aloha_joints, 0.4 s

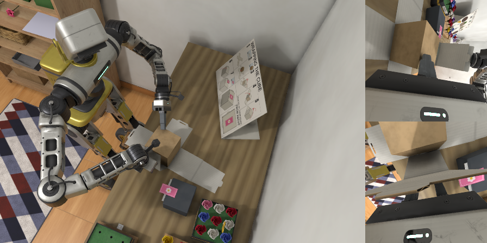R joints 85 60 -92 117 90 -75 -27, 389 -196 123, 2 19 -98, 99 -10 0, 35. L joints 15 30 -38 130 46 -57 63, 374 -8 133, 39 -78 -49, -7 -56 82, 0. Torso joints 416. Base. Camera 661 -543 1290, -17 45 -88, 91 41 4
[0.258, 0.532, -0.659, 2.263, 0.802, -1.000, 1.102, 0.00, 1.480, 1.043, -1.610, 2.050, 1.566, -1.312, -0.470, 0.32, 0.416, 0.000, 0.000, 0.000]

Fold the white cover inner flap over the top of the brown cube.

[0.254, 0.530, -0.668, 2.251, 0.794, -1.001, 1.097, 0.00, 1.582, 0.667, -1.626, 1.949, 1.557, -1.545, -0.184, 0.32, 0.418, 0.000, 0.000, 0.000]
